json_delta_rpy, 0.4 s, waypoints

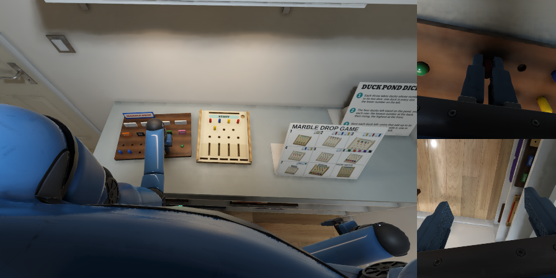R 235 -438 127, 0 0 -100, 82 58 0, 94. L 422 367 38, 0 0 -100, -36 93 0, 12. Base. Camera 94 20 876, 48 15 -87, 30 -95 0

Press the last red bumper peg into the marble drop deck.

{"left": {"position": {"x": 22.9, "y": -27.9, "z": 38.0}, "rotation": {"roll": 0.0, "pitch": 0.1, "yaw": -0.3}, "grip": 0.00}, "base": {"forward": -0.1, "left": 0.0, "turn_left": 0.0}}
